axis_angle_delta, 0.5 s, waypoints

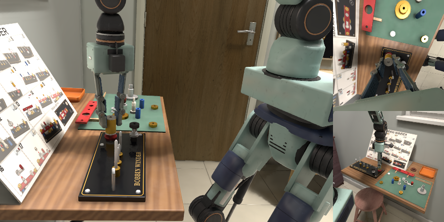R 493 -135 866, 0 0 -100, -100 -6 0, 26. Base. Camera 689 492 1137, -46 -81 -35, -88 47 7

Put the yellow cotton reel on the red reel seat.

position: 0.0 0.0 -0.7; rotation: -0.44 -0.89 -0.11 0.1; gripper: 2.3
base: 0.0 0.0 0.0
